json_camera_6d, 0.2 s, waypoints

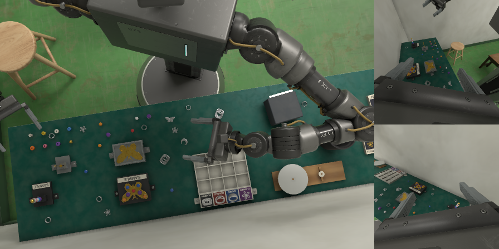R -517 39 990, 51 83 25, -72 56 -41, 110. L 13 45 991, -89 -5 45, 21 -92 32, 110. Base. Camera 1354, 0 -11 -99
{"right": {"position": [-0.517, 0.039, 0.990], "rotation": [0.482, -0.027, -0.876, -0.716, 0.564, -0.411], "gripper": 0.110}, "left": {"position": [0.013, 0.045, 0.991], "rotation": [-0.397, -0.380, -0.836, 0.209, -0.924, 0.320], "gripper": 0.110}, "base": [0.000, 0.000, 0.000]}

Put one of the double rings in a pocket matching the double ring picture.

{"right": {"position": [-0.516, 0.036, 0.989], "rotation": [0.483, -0.029, -0.875, -0.716, 0.563, -0.413], "gripper": 0.110}, "left": {"position": [0.014, 0.043, 0.990], "rotation": [-0.397, -0.382, -0.835, 0.209, -0.923, 0.323], "gripper": 0.110}, "base": [0.023, 0.000, 0.000]}
